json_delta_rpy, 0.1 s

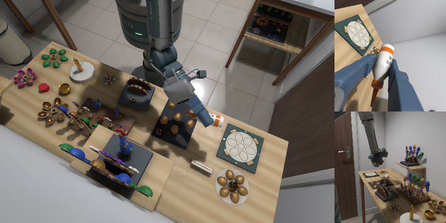R 508 529 181, 36 88 -32, 58 6 81, 34. Base. Camera 772 521 699, -40 -20 -89, -49 87 3

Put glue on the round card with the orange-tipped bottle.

{"arm": {"position": {"x": 5.0, "y": -20.6, "z": 4.8}, "rotation": {"roll": -3.8, "pitch": -5.0, "yaw": 4.1}, "grip": 0.31}}
